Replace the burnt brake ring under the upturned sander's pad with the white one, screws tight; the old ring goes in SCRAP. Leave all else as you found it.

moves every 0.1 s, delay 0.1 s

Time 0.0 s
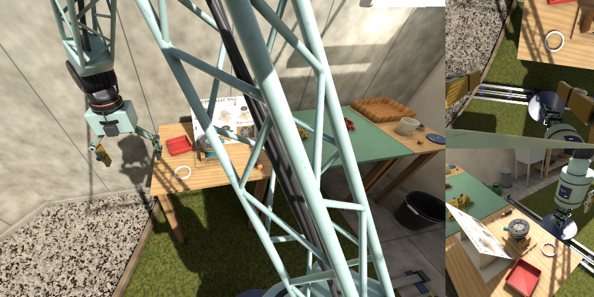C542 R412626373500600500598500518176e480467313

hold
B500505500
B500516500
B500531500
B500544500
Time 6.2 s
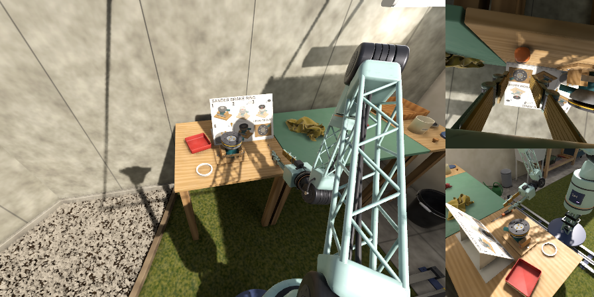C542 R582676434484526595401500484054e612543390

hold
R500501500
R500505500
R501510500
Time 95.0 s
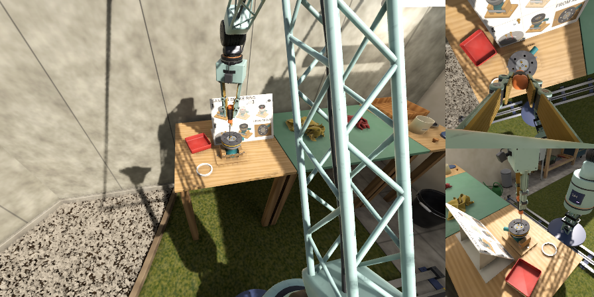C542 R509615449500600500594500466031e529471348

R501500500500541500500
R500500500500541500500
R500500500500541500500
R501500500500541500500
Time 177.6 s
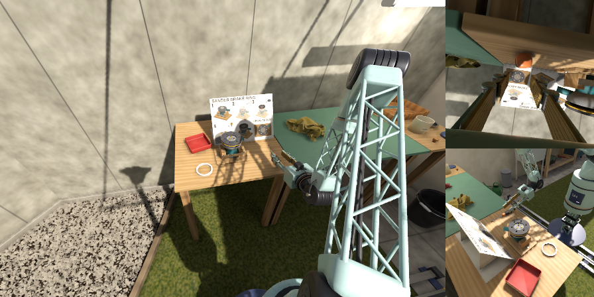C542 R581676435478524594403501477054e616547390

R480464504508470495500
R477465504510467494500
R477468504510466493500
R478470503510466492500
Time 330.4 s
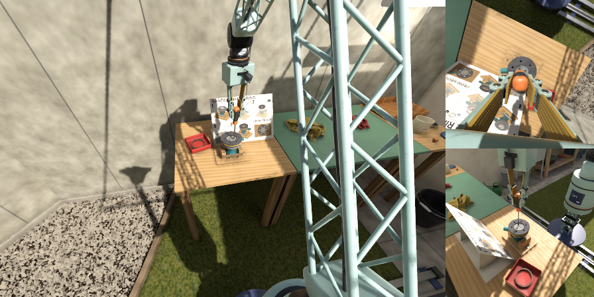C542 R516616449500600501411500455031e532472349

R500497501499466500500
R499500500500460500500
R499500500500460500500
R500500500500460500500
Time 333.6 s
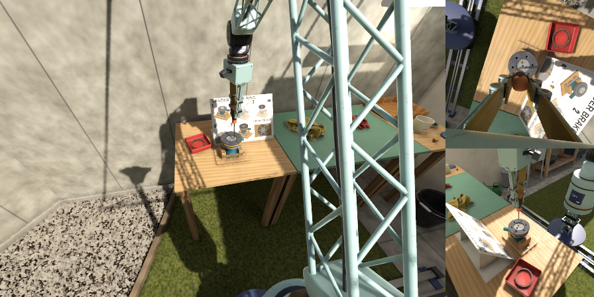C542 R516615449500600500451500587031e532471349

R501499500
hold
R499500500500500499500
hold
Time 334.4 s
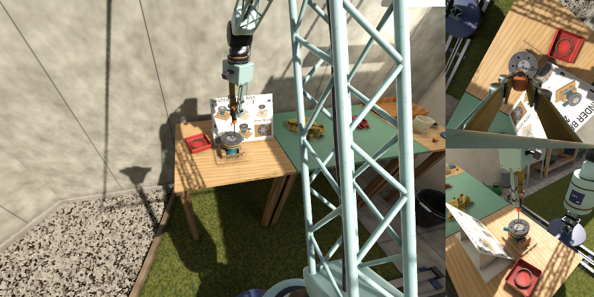C542 R516616450500600500441500581031e532472349

R500506500500502500500
R500503499501516500500
R502503499501532501500
R500503500500541500500
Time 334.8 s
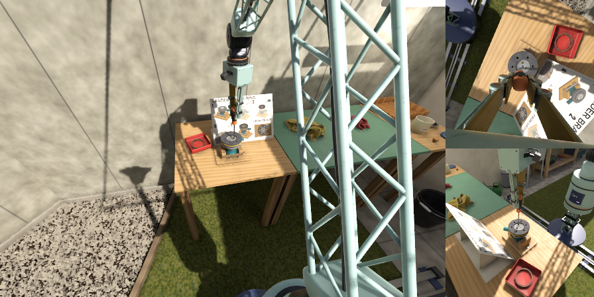C542 R516617450501600500455500589031e532472350

R500503500500542500500
R500503499500542500500
R500503498501541500500
R501503499500541501500
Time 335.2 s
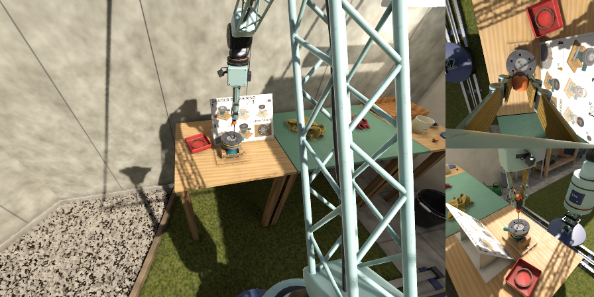C542 R516617449500600501514499599031e532472349

R499503501499542500500
R500503501499542500500
R501503501499542501500
R501503499500542501500
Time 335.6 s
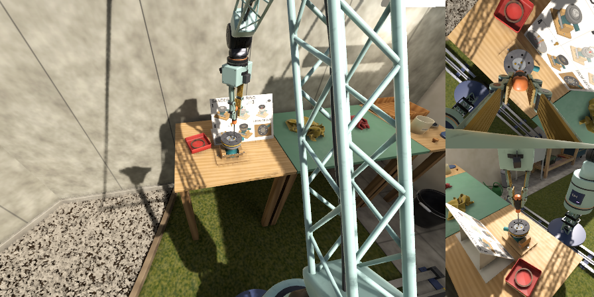C542 R516617450501600500568500573031e532472350

R501503498501542501500
R499503499500541500500
R499503500499541500500
R499503500499542500500
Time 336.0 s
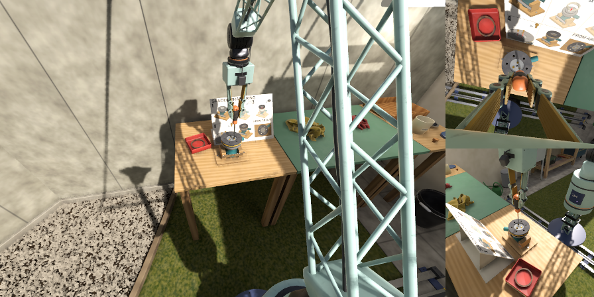C542 R516617450500600500598499521031e532472349

R500503499500542501500
R500503499500541501500
R500503500500541501500
R500503499500542501500
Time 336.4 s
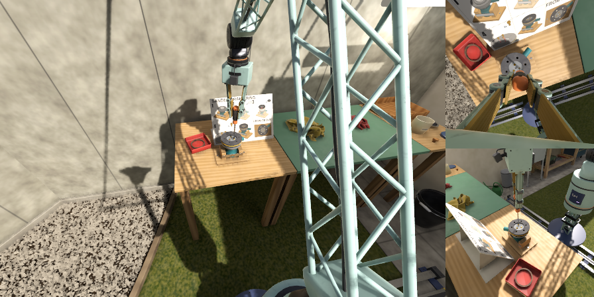C542 R516617449501600500592500461031e532472349

R500503500500542501500
R500503500500542501500
R500503500500542501500
R500503500500542501500
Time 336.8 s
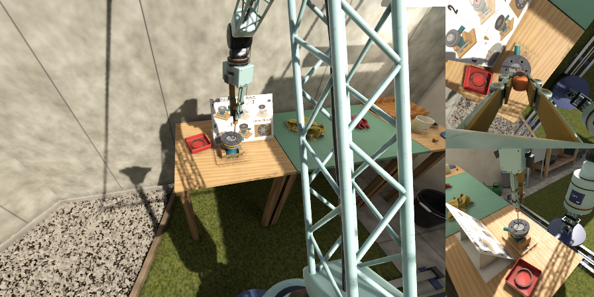C542 R516617449501600500552500415031e532472350

R500503500500541501500
R500503500500541501500
R499503501500542500500
R499503499501542500500
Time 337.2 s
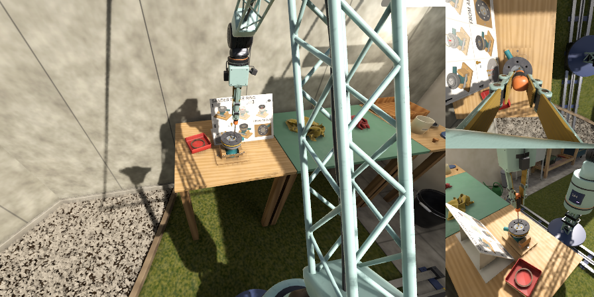C542 R516617450500600500494500400031e532472350

R499502501500542500500
R501503499501542501500
R500503499501542501500
R499503499501541500500
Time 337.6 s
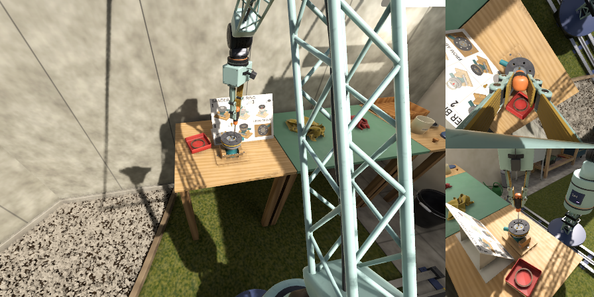C542 R516617449500600500437500422031e532472350

R500501500500537500500
R500497502499523500500
R501493500500504501500
R501493500500482501500
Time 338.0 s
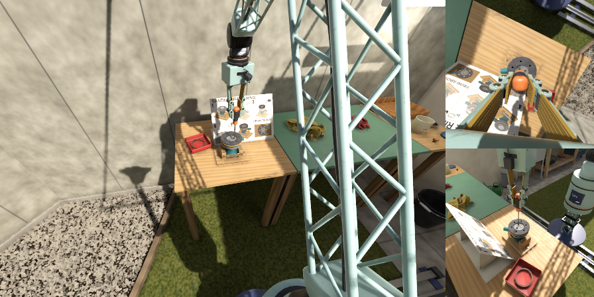C542 R516616449500600500411500455031e532472349

R500497500500467500500
R499500501500460500500
R500500499500459500500
R500499499500460500500
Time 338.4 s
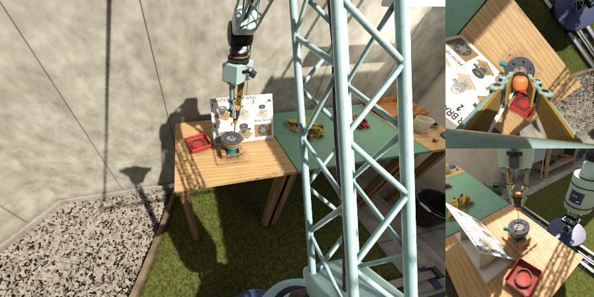C542 R516615449500600500442500419031e533472349

R499500500500460500500
R500500500500459500500
R501500500500459500500
R500499500500459500500
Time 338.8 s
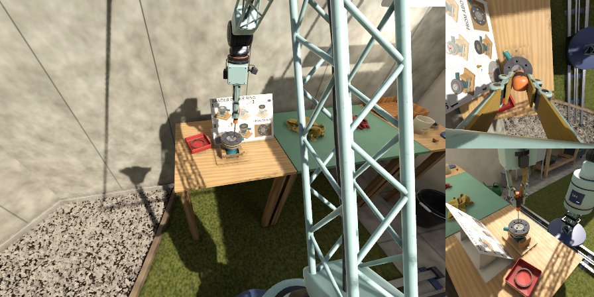C542 R516615449500600500499500400031e533471349

R500499500500459500500
R501500499500459500500
R500500500500459500500
R500500500500459500500
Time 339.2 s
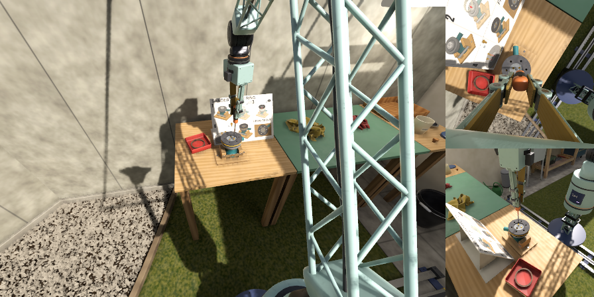C542 R516615449500600500556500417031e533471349

R500499500500459500500
R500500500500459500500
R500500500500459500500
R501500500500460500500
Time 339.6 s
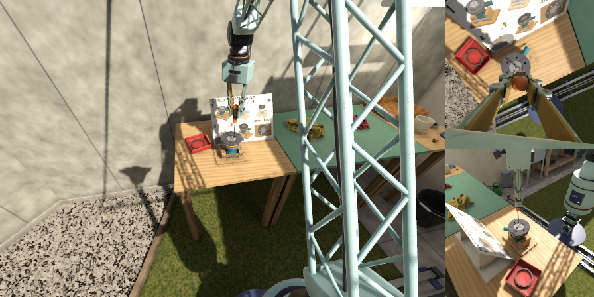C542 R516615449500600500594500465031e533471349

R501499500500460500500
R500499501500459500500
R500500501500459500500
R500500501500459500500
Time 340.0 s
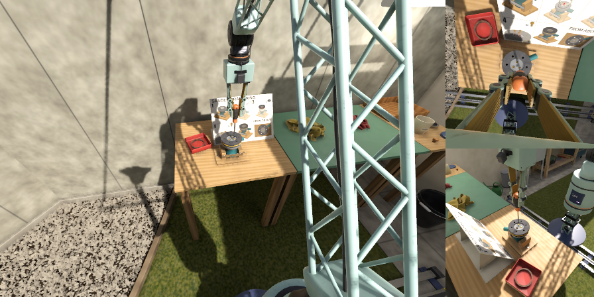C542 R516615449500600500597500525031e533471349

R500500500500459500500
R500500500500459500500
R500500500500459500500
R499500501500459500500
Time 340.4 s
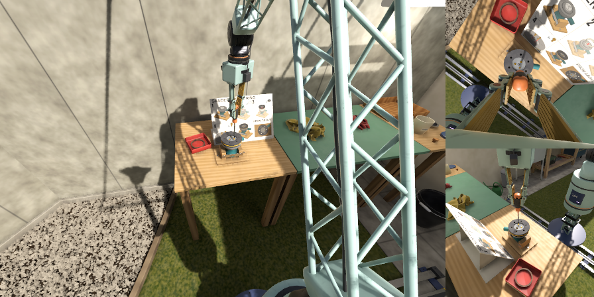C542 R516615449500600500565500576031e533471349

R499500501500459500500
R500500500500459500500
R500500500500459500500
R500500499501459500500
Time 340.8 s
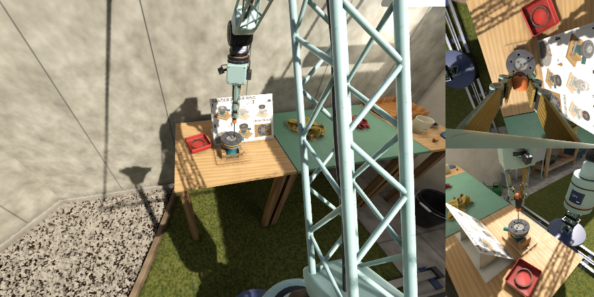C542 R516615450500600500509500600031e533472349

R499500500500459500500
R499499500500459500500
R500499500500464500500
R500500499500479500500
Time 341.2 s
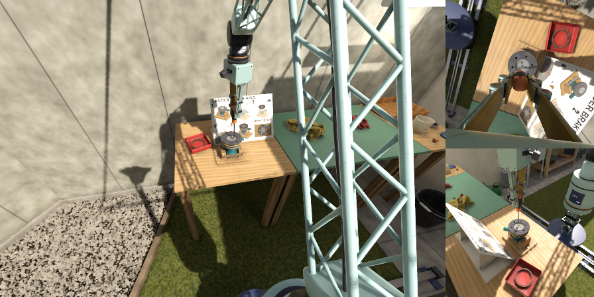C542 R516615450500600500451500587031e532472349

R500500500
hold
hold
R500502500
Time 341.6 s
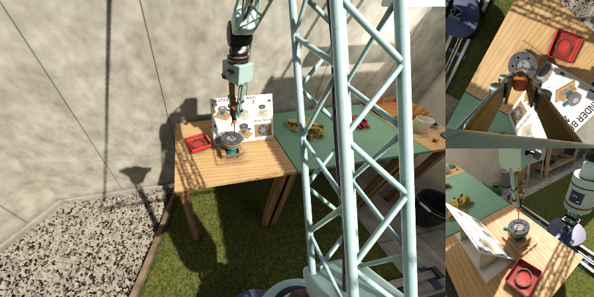C542 R516615450500600500441500581031e532472349

R500506500
R500507500500499500500
R500505500500502500500
R500503500500517500500
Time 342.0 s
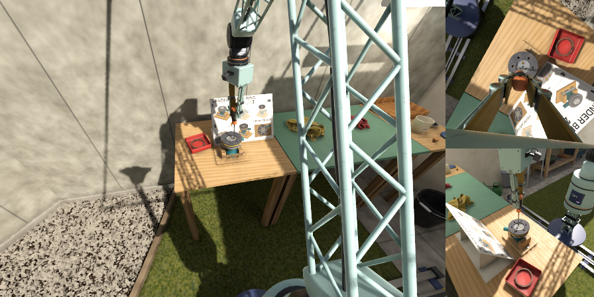C542 R516617450500600500441500581031e532472350

R500503500500533500500
R500503500500540500500
R500503500500541500500
R500503500500542500500
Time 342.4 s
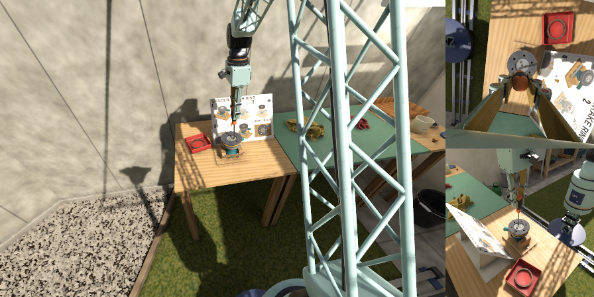C542 R516617450501600500484500599031e532472350

R500503498501542500500
R500503498501541500500
R501503499500541501500
R501503501499542501500
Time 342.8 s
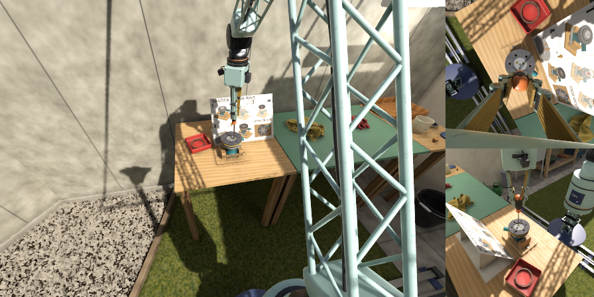C542 R516617449501600501543499590031e532472349

R501503501499542501500
R499503499500542500500
R500503499500542500500
R499503499500541500500
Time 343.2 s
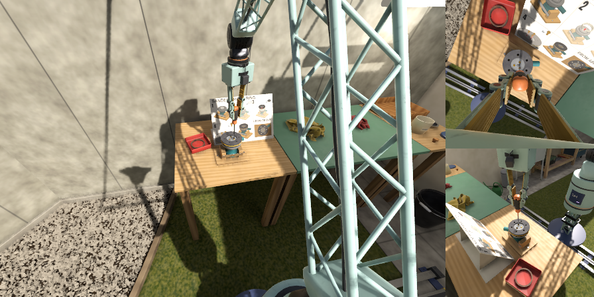C542 R516617449500600500587499549031e532472350

R500503499500541501500
R500503499500542501500
R501503501499542501500
R500503501499542501500
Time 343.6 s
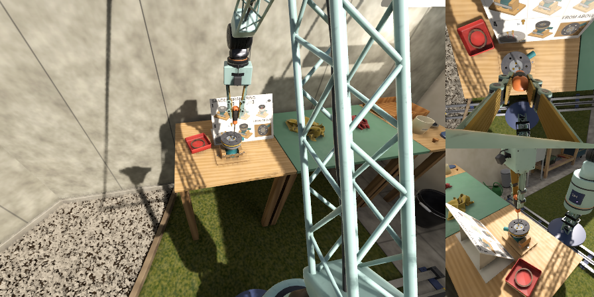C542 R516617449500600501599500490031e532472349

R499503501499542500500
R499503498501542500500
R499503499501541500500
R500503500500541501500
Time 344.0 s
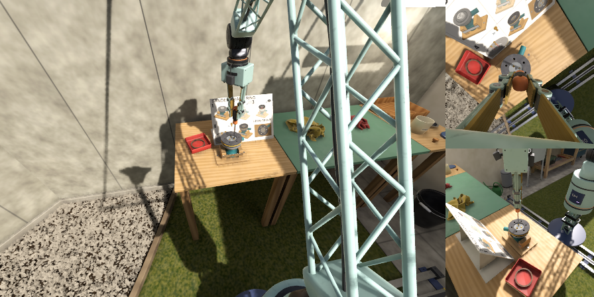C542 R516617449501600500575500434031e532472350

R500502500500542501500
R500503500500542501500
R501503500500542501500
R501503500500541501500
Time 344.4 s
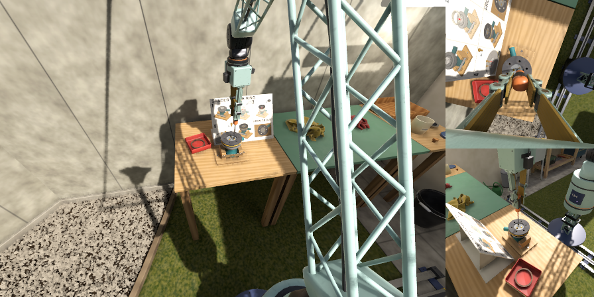C542 R516617449501600500524500403031e532472350

R501503500500541501500
R499503499501542500500
R499503500500542500500
R499503500500541500500
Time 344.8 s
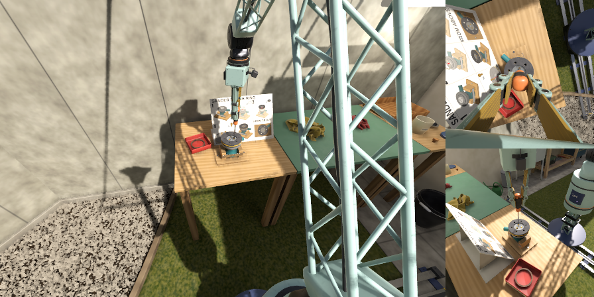C542 R516617449500600500464500407031e533472349

R501503500500542501500
R501503500500542501500
R500501500500538500500
R498497500500523499500
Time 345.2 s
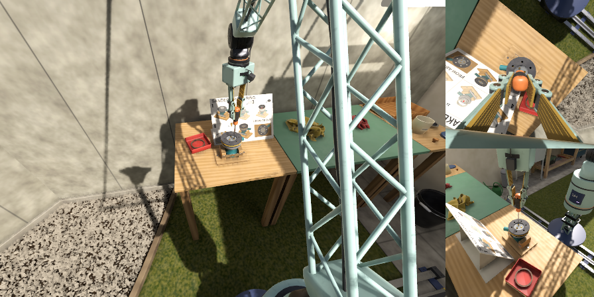C542 R516617449499600500417499444031e533472350

R500493500500504500500
R501493500500482501500
R501497500500467501500
R499500500500460500500
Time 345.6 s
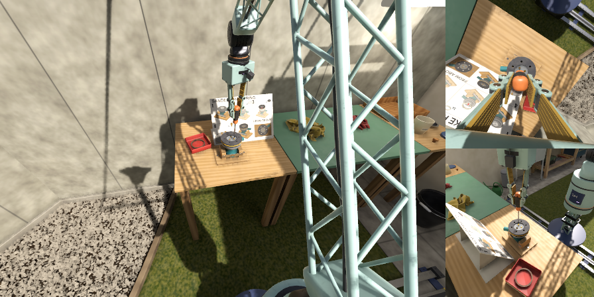C542 R516615449499600500420500440031e533471349

R499500499500459499500
R501499500500459500500
R500499500500460500500
R500500499500460500500
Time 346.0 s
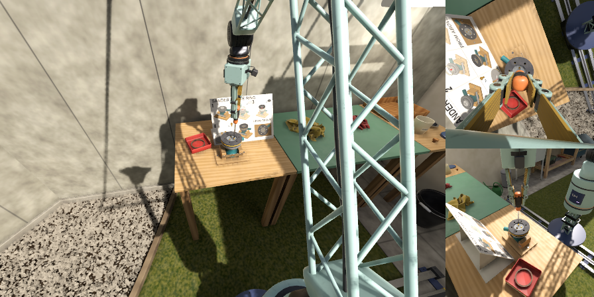C542 R516615449500600500469500405031e533471348

R500500500500459500500
R501500500500459500500
R500500501499459500500
R500500500500459500500
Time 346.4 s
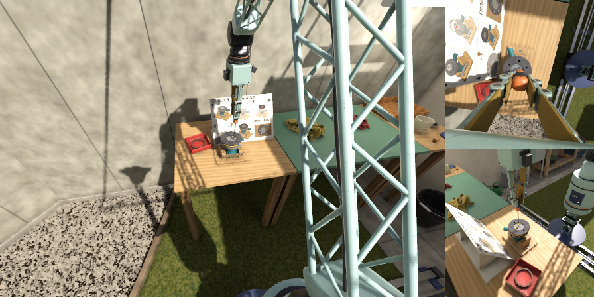C542 R516615449500600500529500404031e533471348

R500500501500459500500
R500499500500459500500
R500499501500459500500
R500500500500459500500
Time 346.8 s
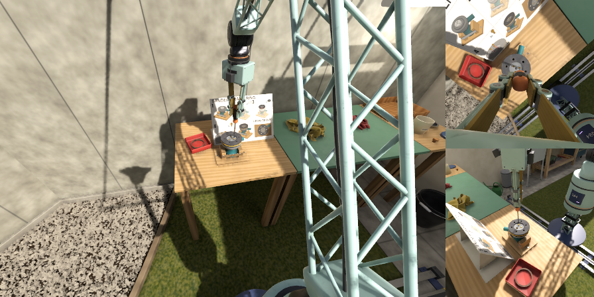C542 R516615449500600500579500438031e533471349

R500500500500459500500
R500500500500459500500
R500500501500459500500
R500500501500459500500
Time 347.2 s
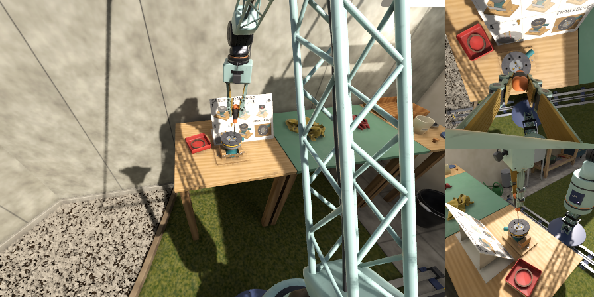C542 R516615449500600500600500495031e533472349

R500500500500459500500
R500500500500460500500
R500500500500459500500
R500500500500459500500
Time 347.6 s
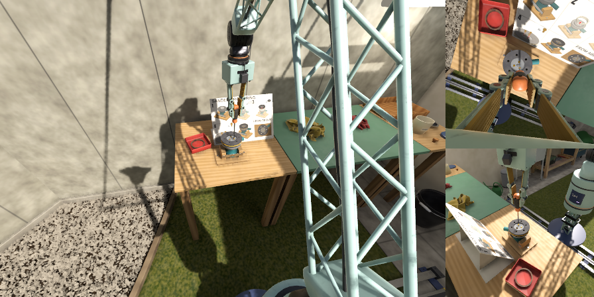C542 R516615450500600500585500553031e533472349

R500499500500459500500
R499499500500459500500
R499500500500459500500
R500500500500459500500
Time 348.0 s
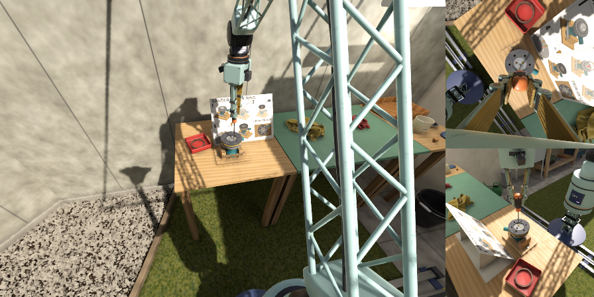C542 R516615450500600500539500592031e532472349

R500500500500459500500
R499500500500459500500
R499500500500459500500
R500500500500459500500
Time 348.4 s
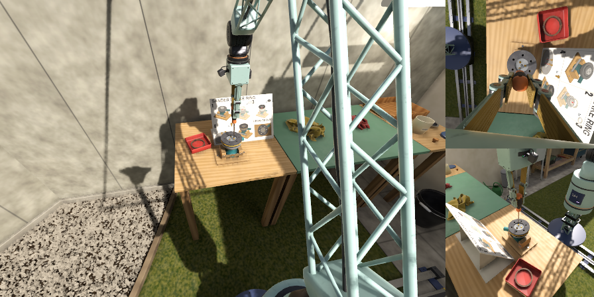C542 R515615450500600500479500598031e532472349

R502499500500464501500
R501499500500479501500
hold
hold
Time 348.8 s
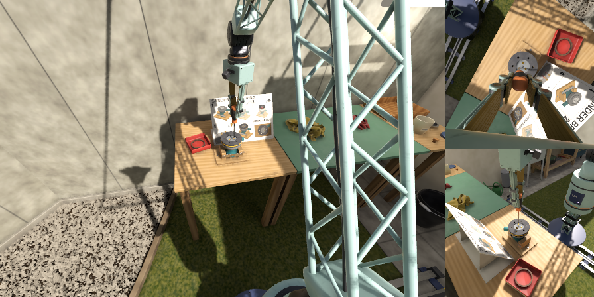C542 R516615450500600500441500581031e533472349

hold
R500503500
R501506500
R501507500500499500500
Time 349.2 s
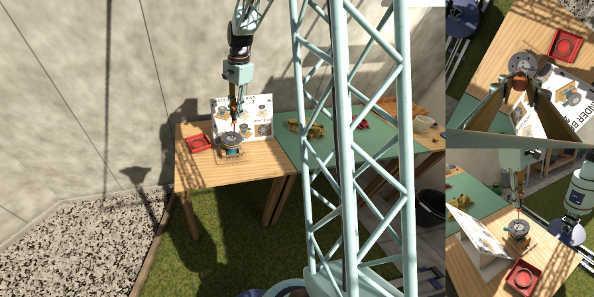C542 R516616450500600500441500581031e533472349

R500505500500502500500
R500503500500517500500
R500503500500532500500
R500503500500540500500
